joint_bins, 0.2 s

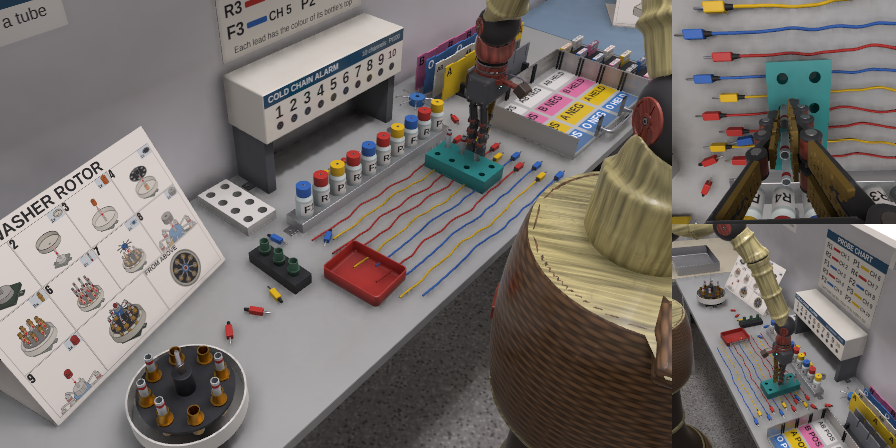R joints 58 36 34 85 -1 25 -36, 332 -495 79, -1 -1 -100, 35 93 -1, 9. Torso joints 411. Base. Camera 175 729 871, 29 -70 -65, -93 -38 0

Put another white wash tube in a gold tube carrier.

128 121 127 132 128 132 128 0 128 128 128 128
